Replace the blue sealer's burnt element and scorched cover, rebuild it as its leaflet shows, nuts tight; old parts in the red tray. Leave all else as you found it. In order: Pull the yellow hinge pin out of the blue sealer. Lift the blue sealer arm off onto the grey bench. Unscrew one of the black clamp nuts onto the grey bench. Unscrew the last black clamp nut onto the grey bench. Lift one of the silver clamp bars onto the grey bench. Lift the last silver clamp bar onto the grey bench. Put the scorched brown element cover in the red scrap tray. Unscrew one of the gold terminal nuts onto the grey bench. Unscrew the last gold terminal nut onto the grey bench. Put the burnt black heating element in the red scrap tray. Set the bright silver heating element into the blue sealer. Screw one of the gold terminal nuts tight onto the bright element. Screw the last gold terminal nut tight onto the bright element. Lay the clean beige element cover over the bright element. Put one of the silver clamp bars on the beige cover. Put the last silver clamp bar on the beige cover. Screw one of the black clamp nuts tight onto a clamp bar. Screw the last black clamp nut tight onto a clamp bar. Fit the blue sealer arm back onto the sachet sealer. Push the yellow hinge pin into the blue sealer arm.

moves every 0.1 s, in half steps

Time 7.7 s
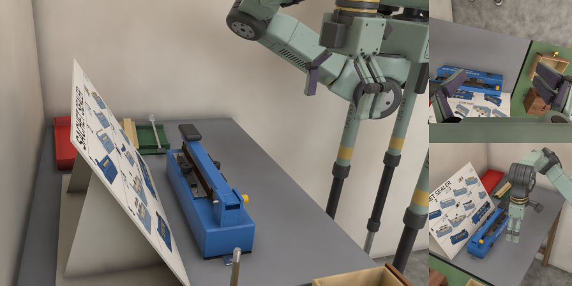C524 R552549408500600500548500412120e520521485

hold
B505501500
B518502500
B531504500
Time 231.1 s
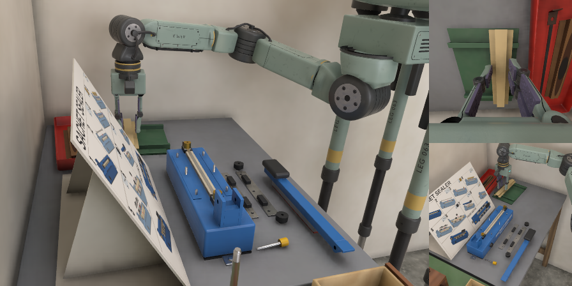C524 R447599492500600500403500476031e524547538

R500522500
R501512499
hold
R500500500
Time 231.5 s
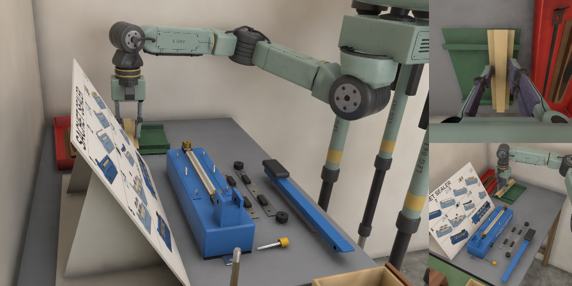C524 R447602492500600500403500476031e524549538

hold
hold
R500500500500500500485
hold
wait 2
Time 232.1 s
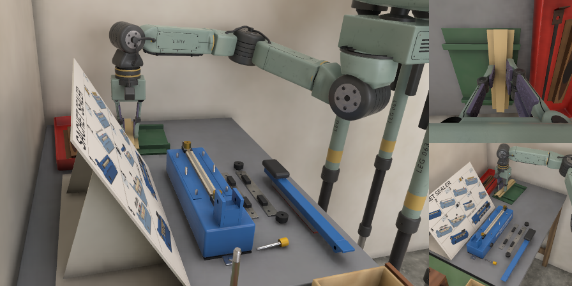C524 R447602492500600500403500476021e524549538

hold
hold
R500500500500500500493
R500500500500500500504
R500492500
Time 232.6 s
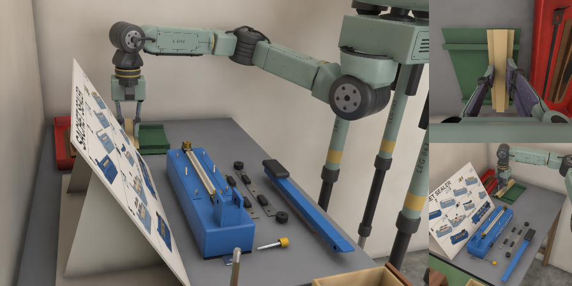C524 R447602492500600500403500476021e524549538

R500478500
R506456492
R517434478
R532418455
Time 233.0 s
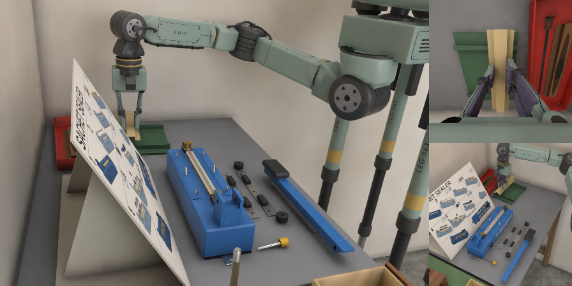C524 R448593490500600500403500476021e524544538

R550412433
R564422414499498499500
R573440403499496499500
R575464398
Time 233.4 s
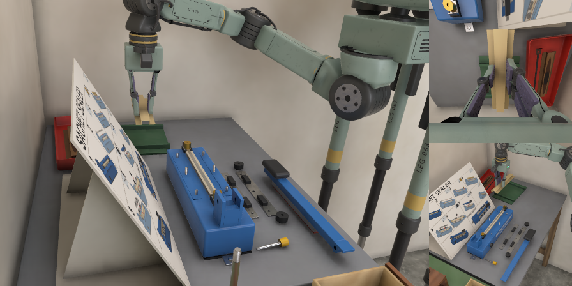C524 R459578475499600500403499475021e524535534

R579482392500498497500
R580496393500496497500
R576500397
R577500396499498499500
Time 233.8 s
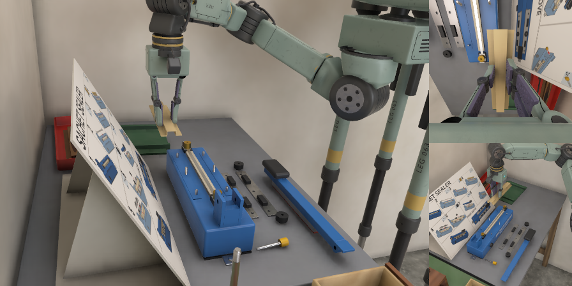C524 R477575450500600501404500472021e521530527

R579500394500498500500
R573502403500498500500
R566504410499496499500e479480443
R556516425e474502450
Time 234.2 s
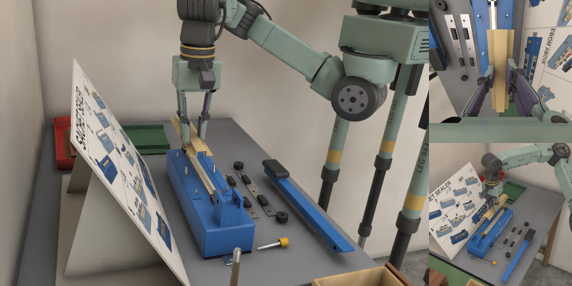C524 R493575429500600501404500470021e515526515

R535532450e470534468
R519548474e475544485
R507554490
R503544497
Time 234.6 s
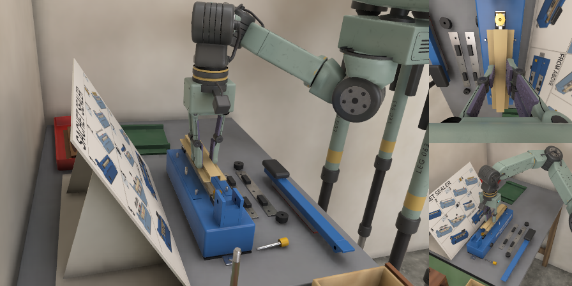C524 R498584422501600501405501470021e510532510

R500524500
R499510501
hold
R500500500
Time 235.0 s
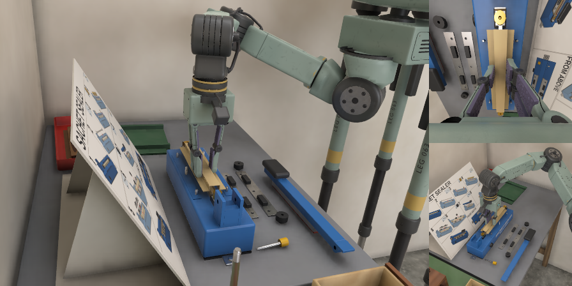C524 R498587421500600500405501470021e510534511

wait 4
R500502500
R500508500
R500512500
R500514500
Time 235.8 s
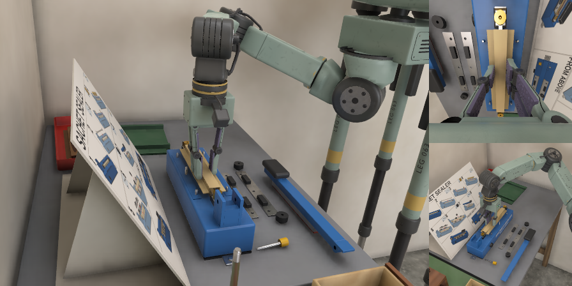C524 R498588421501600501405501470021e510535511

R500514500
R500512500
R500508500
hold
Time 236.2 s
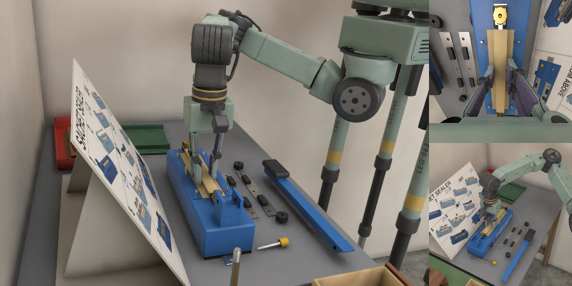C524 R498591421500600501405501470021e509536511

hold
hold
R500500500500500500515
hold
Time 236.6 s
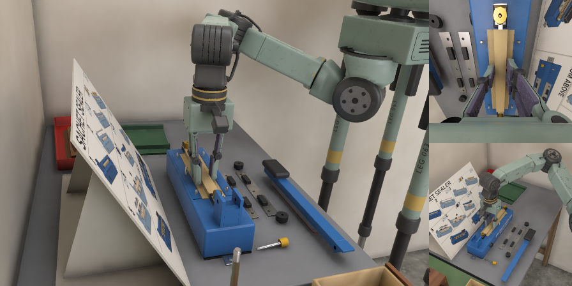C524 R498591421500600500405501470022e509536511

hold
hold
hold
hold
R500492500
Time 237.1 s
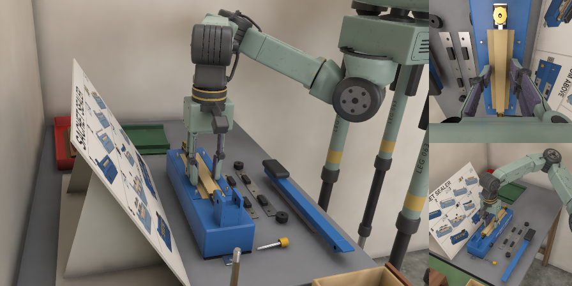C524 R498591421500600500405501470036e509536511

R500478500
R501462504500494500500
R507448510500484500500
R518448522500466500500
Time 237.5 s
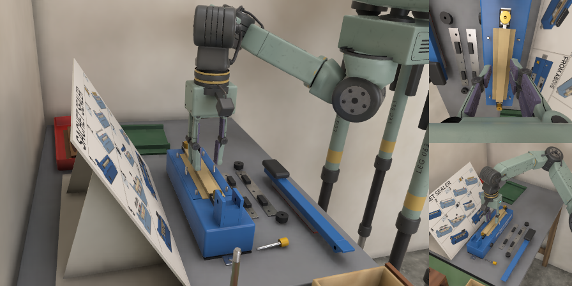C524 R499582423500600500408500462036e511533511

R530466535500440500500
R541490549500418500500
R551508559500400500500e520528558
R559532568500388500500e530530569
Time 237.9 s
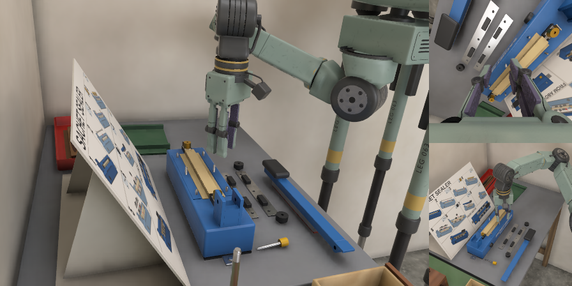C524 R509581434499600500449499414036e514537521

R559556568501388499500e536530573
R554574562501396499500e532550566
R545580553500410497500e526568556
R534564539500434497500e517564539
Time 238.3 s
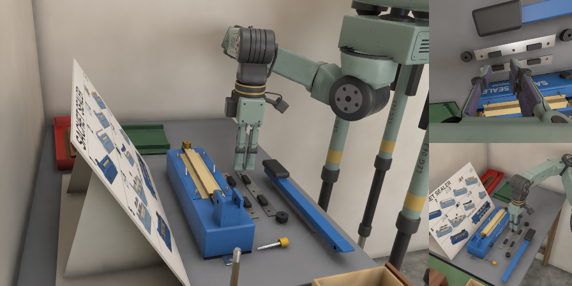C524 R520596446500600499517499402036e521548535

R521540525501462499500e511542523
R511522512501480499500
hold
hold
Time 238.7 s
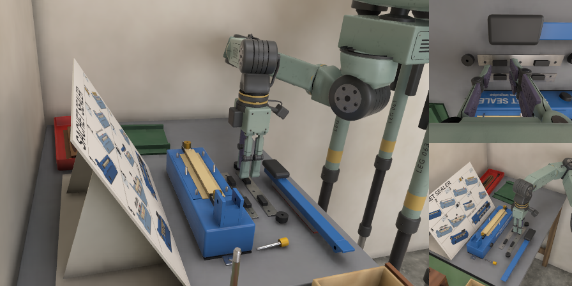C524 R522600448500600500531500405036e522554538

hold
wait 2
R499512501500500500503
R500524503
R501526501
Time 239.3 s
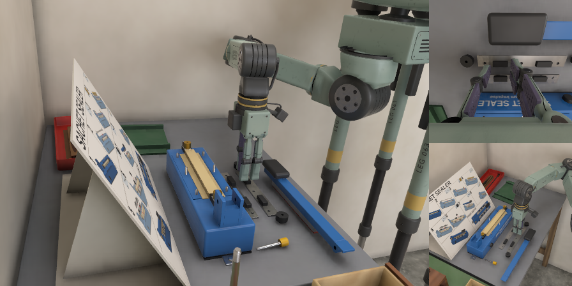C524 R522603449501600500531500405039e523555538

R500522500
R500512500
hold
R500500500
hold
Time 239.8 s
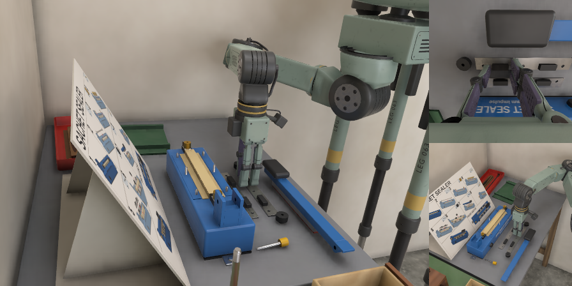C524 R522606449500600500530500405039e523557538

hold
R500500500501500501485
hold
hold
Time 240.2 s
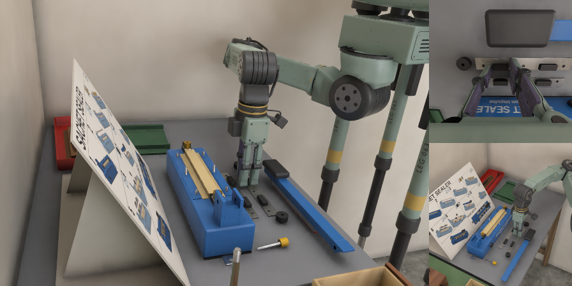C524 R522606449500600500530500405032e522556538

hold
hold
hold
hold
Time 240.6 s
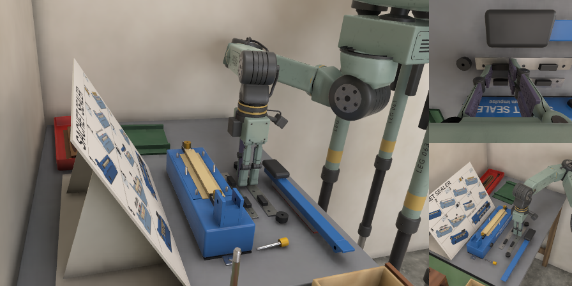C524 R522606449500600500530500405031e522556538

R500500500500500500490
R500492500
R500478500
R492454497
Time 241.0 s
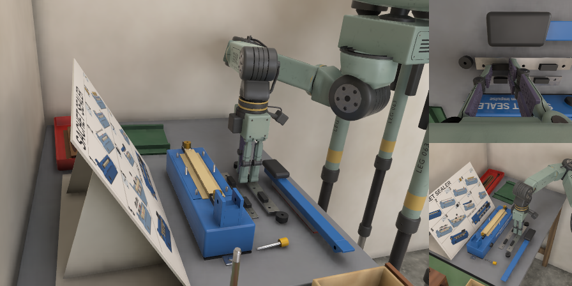C524 R522602449500600500530501405031e522555538

R478430494e503444494
R455416485e503418486
R426408474e491428470
R400422465499500499500e474458453
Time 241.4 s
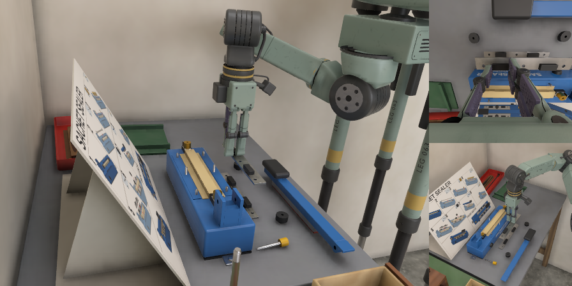C524 R512586446500600500530500405031e522541534

R386448462
R388478463
R405512469
R431530477
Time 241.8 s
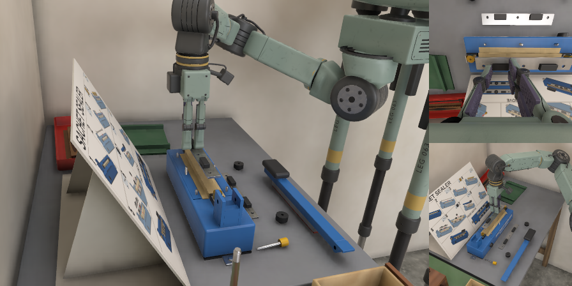C524 R488582438502600500530500405031e514540523

R461528488
R483518497
R494510500
hold
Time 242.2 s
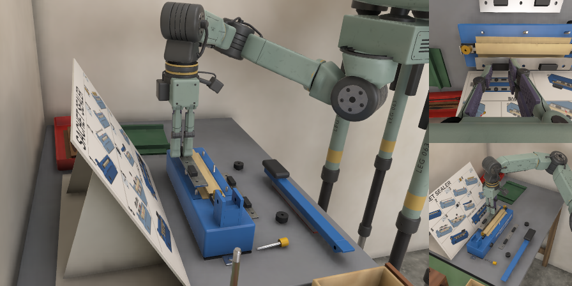C524 R484585437500600500530500405031e512542521

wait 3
R500502500
R500504500
R500510500501500501500
R500514500
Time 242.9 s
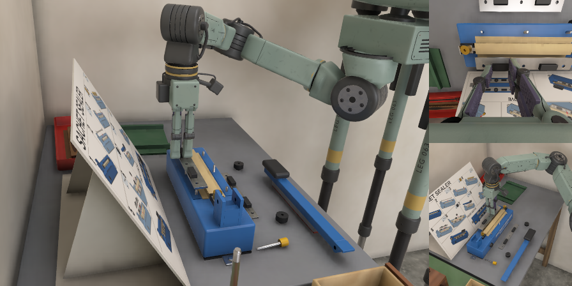C524 R484585437500600500530500405031e512542521

R500518500
R500520500
R500516500
R500510500
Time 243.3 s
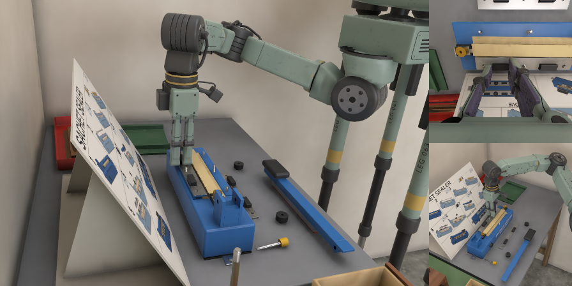C524 R484590437500600501530501405031e512544521

hold
hold
hold
R500500500500500500510
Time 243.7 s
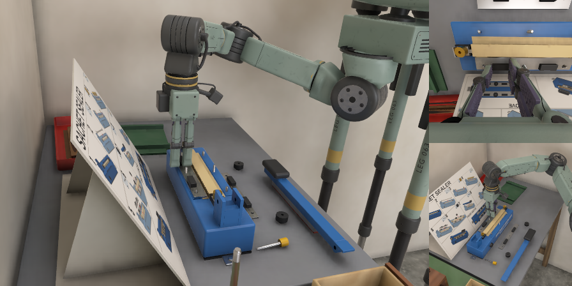C524 R484590437500600501530501405031e512544521

R500500500500500500504
hold
hold
R500494500
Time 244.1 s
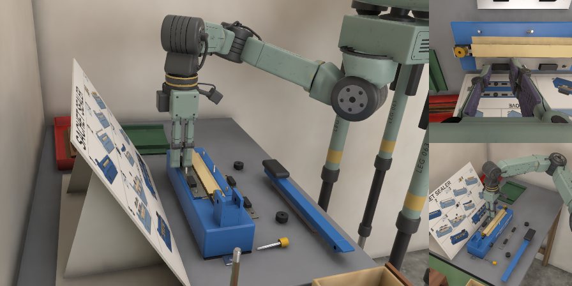C524 R484590437500600501530501405035e512544521

R500482500
R508470503
R522464506
R545470515
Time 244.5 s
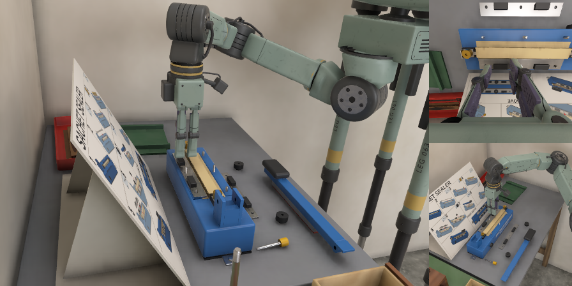C524 R488584438499600500530500405035e513541522

R573486524
R593504530
R601522533
R593544530
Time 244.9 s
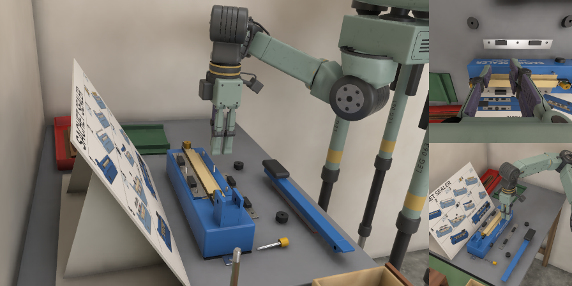C524 R507586444499600500530501405035e519541531

R570566521
R546572514e512530527
R522558506e505522514
R507536502
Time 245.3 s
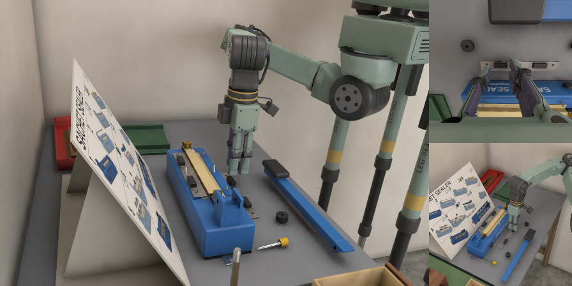C524 R516599447499600501530501405035e522547536

R501516501499500499500
hold
R500500500
hold
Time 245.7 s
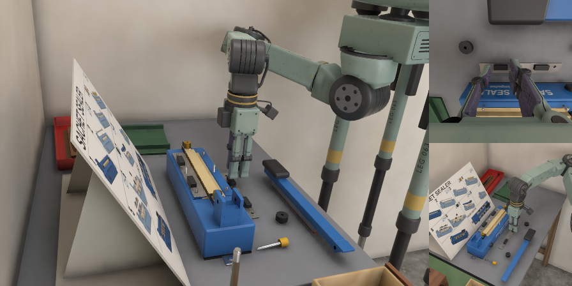C524 R515600447500600500530500405035e522548537

hold
hold
R500510500500500500504
R500522500
R500526500
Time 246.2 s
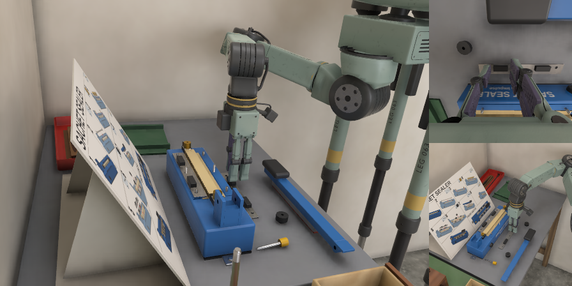C524 R515602447500600500530500405039e522549537

R500524500
hold
R500504500
hold
hold
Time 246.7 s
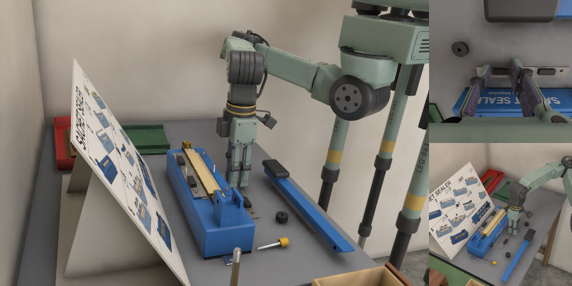C524 R515606447500600500530500405039e522551537

hold
R500500500500500500485
hold
hold
hold
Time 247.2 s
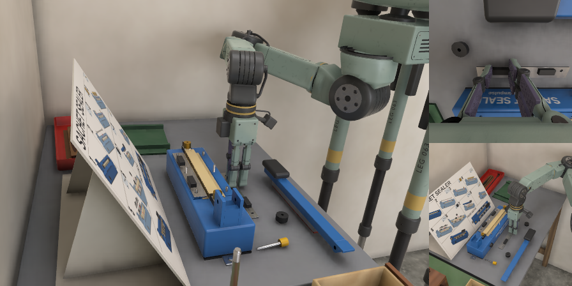C524 R515606447500600500530500405032e522551537

hold
hold
R500500500500500500490
hold
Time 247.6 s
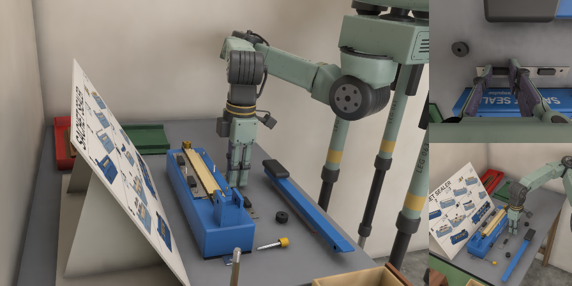C524 R515606447500600500530500405031e522551537

R500492500
R500478500
R499456499
R496434498
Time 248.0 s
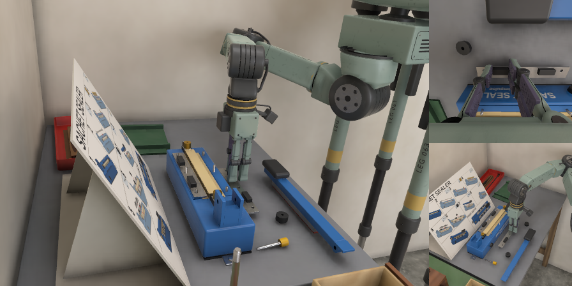C524 R515601447500600500530500405031e522548536

R486420494
R469420491
R452432485
R440452480
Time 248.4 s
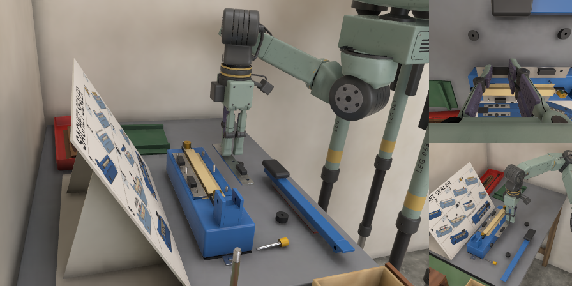C524 R511586445500600500530500405031e521541533

R447482482
R466514488
R482524495
hold
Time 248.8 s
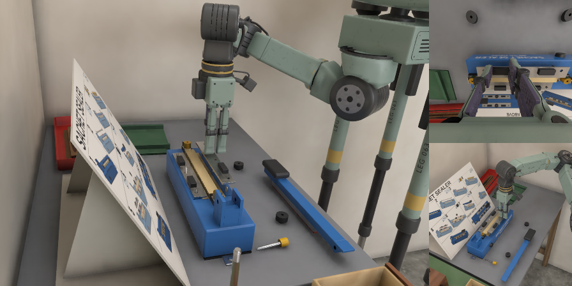C524 R501585442500600500530500405031e518541529

hold
hold
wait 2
R500502500
R500504500
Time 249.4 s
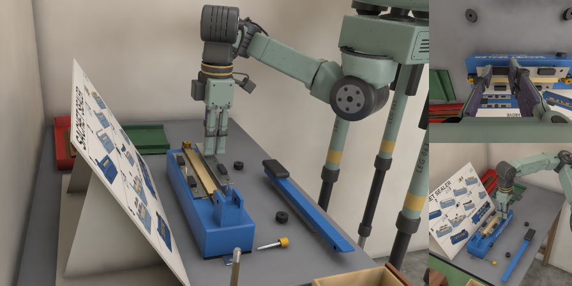C524 R501585442500600500530500405031e518542529

R500510500
R500514500
R500518500
R500520500
